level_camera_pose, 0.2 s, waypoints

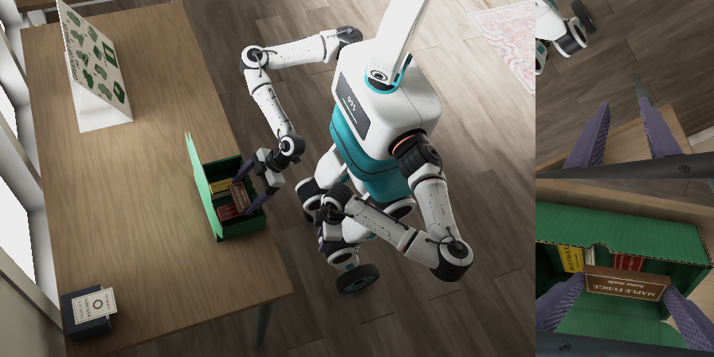R 0 1420 819, -55 81 -20, 34 1 -94, 109. L 242 1363 639, 0 100 0, 0 0 -100, 40. Base. Camera 1514, 5 85 53, 100 -6 0
R500855455445581480534501406109 L560841410500600500500500400040 B500500500

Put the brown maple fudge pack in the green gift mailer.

R493865452445581480535500406095
